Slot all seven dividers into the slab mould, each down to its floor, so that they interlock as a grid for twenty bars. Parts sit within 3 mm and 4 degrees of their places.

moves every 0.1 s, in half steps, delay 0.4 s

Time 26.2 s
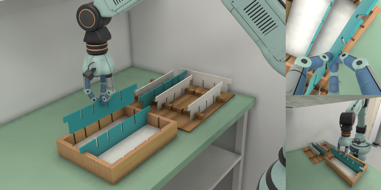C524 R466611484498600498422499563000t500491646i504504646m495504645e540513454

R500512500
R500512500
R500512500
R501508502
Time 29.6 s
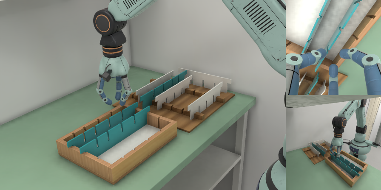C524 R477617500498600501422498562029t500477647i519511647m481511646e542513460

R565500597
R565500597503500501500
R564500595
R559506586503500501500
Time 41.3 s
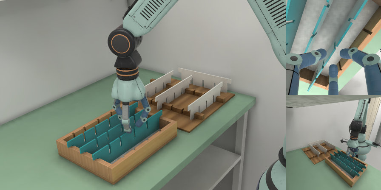C524 R488622468499600501576502435030t500477646i520511646m480511647e551503447

R518500543499550498500
R518500543497550499500
R518500543497550499500
R518500543498550501500
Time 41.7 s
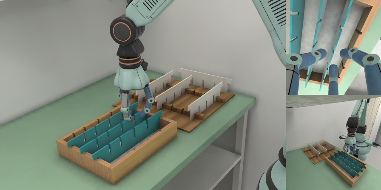C524 R490617474500600500557500418030t500477646i520511646m480511647e554502448

R517500545500550500500
R516498543500550500500
R518498543498550501500
R518500543498550501500
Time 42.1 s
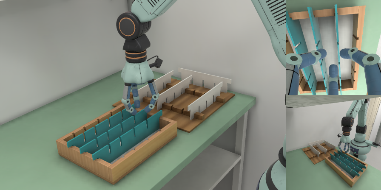C524 R494617483501600498522498403030t500477646i520511646m480511647e555502452

R518500543497550499500
R518500543498550501500
R518500543498550501500
R518500543498550501500
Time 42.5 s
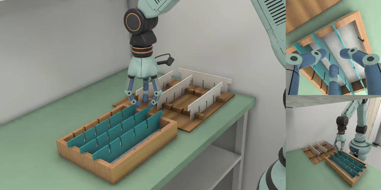C524 R498617493499600497484497401030t500477646i520511646m480511647e556503455

R518500543498550501500
R518500543500550500500
R518498543501550502500
R517498541499548503500
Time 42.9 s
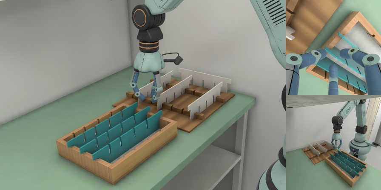C524 R502617502497600496448495415030t500477646i520511646m480511647e557504459

R520500542499550503500
R520500542501550502500
R518500543500550500500
R516500543498550501500
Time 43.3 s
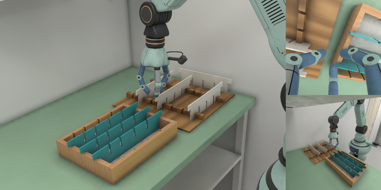C524 R506617511495600496420493441030t500477646i520511646m480511647e558505462

R518500543501550502500
R517498541501548502500
R517500541501548502500
R517502541501550502500
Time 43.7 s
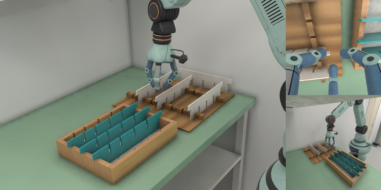C524 R510616520492600498403492476030t500477646i520511646m480511647e560506466

R517504541503550501500
R517508541503548501500
R516514537501544502500
R514518531501538502500
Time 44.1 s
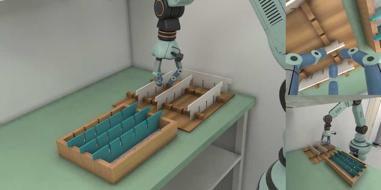C524 R514616530490600501401490514030t500477646i520511646m480511647e561507469

R510516524503528501500
R507510515503518501500
R502506508500510500500
R501502504500504500500
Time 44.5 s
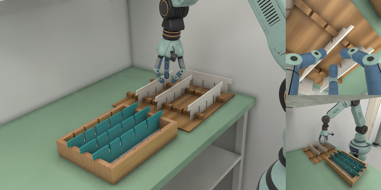C524 R518618539490599505413489548030t500477646i520511646m480511647e561509473

hold
hold
hold
R500518500t500504500i496498500m504498500
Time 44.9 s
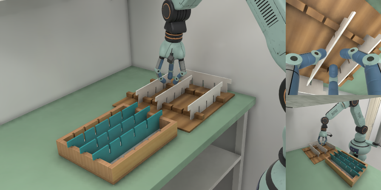C524 R520621542491599507422488561030t500477646i520511646m480511647e561511475

R503534501499500498500
R501534502t500504500m504498500
R501528502t500504500i496498500m504497500
R500520500t500504500i496498500m504497500
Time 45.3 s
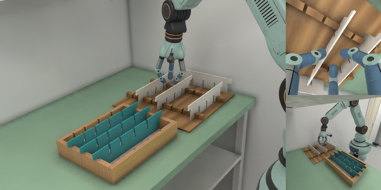C524 R520621543490599508422488561029t500477646i520511646m480511647e561511475

R500512500t500504500i496498500m504497500
Rt500504500i496498500m505498500
Rt500504500i496498500m505498500
Rt500504500i496498500m505497500
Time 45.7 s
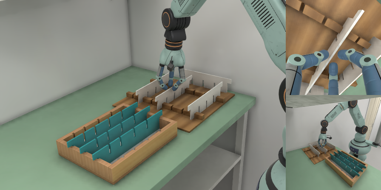C524 R520628543491599507422489561019t500483646i515509646m485508647e559513478

Rt500504500i496497500m505497500
Rt500499500i496497500m501499499
Ri496497500
Rt500501499m501498499
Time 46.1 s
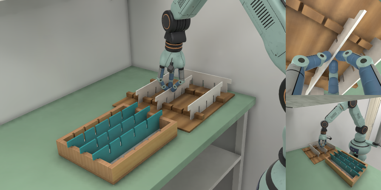C524 R520629543491599507422489561008t500487646i511506647m490506647e559514479

Rt500513494i487492491m515491491
R502494499t500523487i475485478m527484479
R500484500t500529481i468481467m534480468
R500468500i469481469
R500456500m532481469
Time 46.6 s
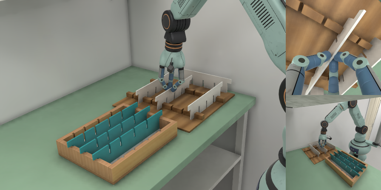C524 R520629543491599507422489561005t500487647i507505648m492505647e559514479

R497446497500502500500
R496440493498506501500
R489442485498514501500
R481452475497524499500
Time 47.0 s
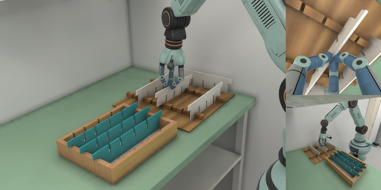C524 R520626543491599507422489561000t500490646i505504646m495504645e560513477

R471466463497536499500
R464478455497544499500
R463488449496546499500
R462494447496548499500
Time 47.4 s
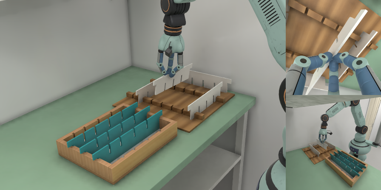C524 R519613541491599507426489566000t500490646i505504646m495504645e562508472

R463498449496548499500
R463500449496548499500
R463500449494550502500
R462498447494550502500
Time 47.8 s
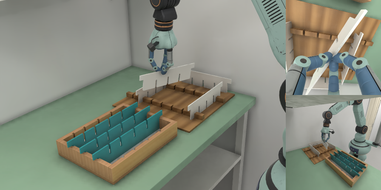C524 R512608532494600507449491586000t500490646i505504646m495504645e561505466

R462498447496548501500
R461500450496548501500
R461500450497548503500
R463500449497548503500
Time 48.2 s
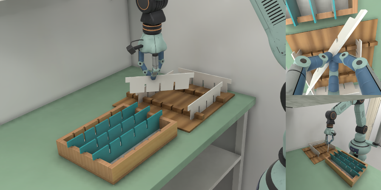C524 R503608521497600506484494598000t500490646i505504646m495504645e558505462

R464500448497548503500
R465502450497548503500
R468504458497542503500
R474506466497532503500
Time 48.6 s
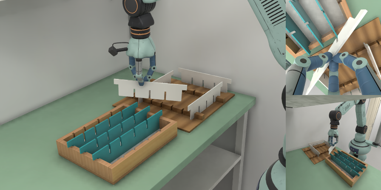C524 R495607509498600505521496598000t500490646i505504646m495504645e556504458

R484508476499522503500
R491506486498514501500
R496502493
hold
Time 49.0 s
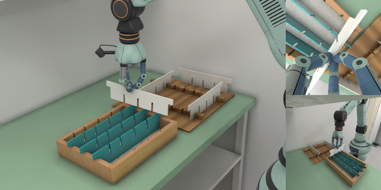C524 R487608499497600504553498585000t500490646i505504646m495504645e553505456

hold
R500500500
hold
R500502500497502497500
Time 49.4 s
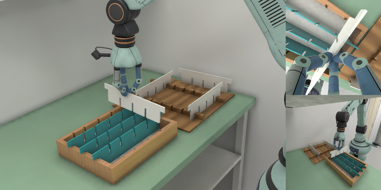C524 R484609495497600503563500578000t500490646i505504646m495504645e552505455

R500506500496502495500
R499510503497502497500
R500510500
R500514500
R500518500
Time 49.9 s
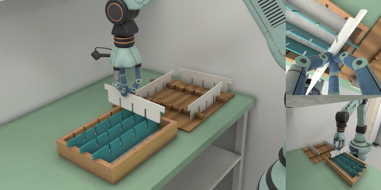C524 R484609495498600502563500577000t500490646i505504646m495504645e551505455

R500522500
R500524500
R500518500
R502512499
